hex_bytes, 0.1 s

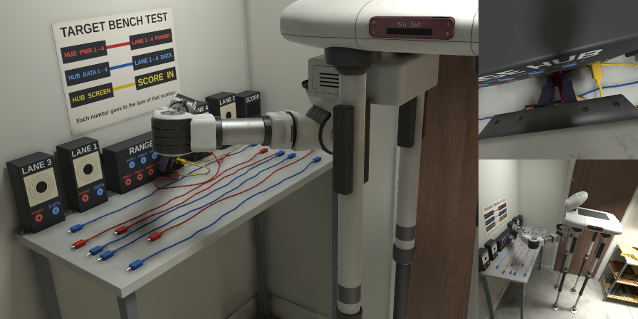R -263 559 1485, -36 89 29, 64 0 77, 15. Base. Camera 1450, -2 35 94, 100 7 0

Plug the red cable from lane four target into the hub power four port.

800800800800800800C61800800800
